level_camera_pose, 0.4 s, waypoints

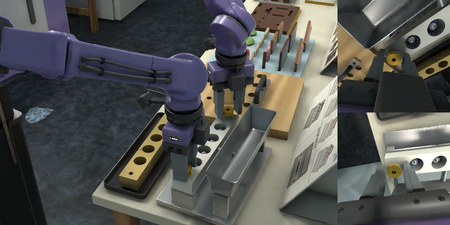R 15 615 698, 1 100 0, 40 0 92, 37. L 122 615 900, 0 100 1, -96 0 -27, 37. Base. Camera 724, -2 57 82, 100 3 0
R504654424501600500540500592037 L530654475500600501404500473037 B500500500

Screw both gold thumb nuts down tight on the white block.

R504653425501600500540500592000 L530654475500600501404500473000
